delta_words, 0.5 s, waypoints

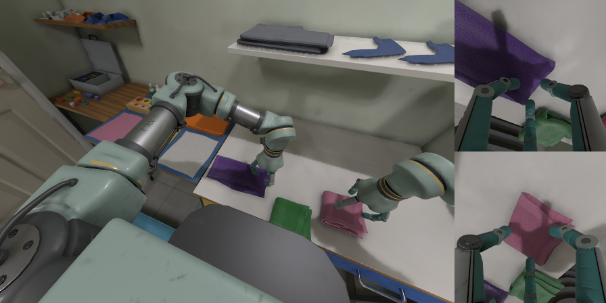R 420 499 208, 7 99 16, -37 17 -91, 72, tips 0 -44 146, 38 22 146, -38 22 146. L 148 522 332, 0 100 0, 79 0 61, 40, tips 0 28 147, 25 -14 146, -24 -14 147. Base. Head 22 48. Camera 1321, 0 75 67, 100 0 0

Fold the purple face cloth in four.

R left 2 down 10 away 1 open 1t500500500i500500500m499500500 L down 7i500500500m500500501 B500500500 E499500
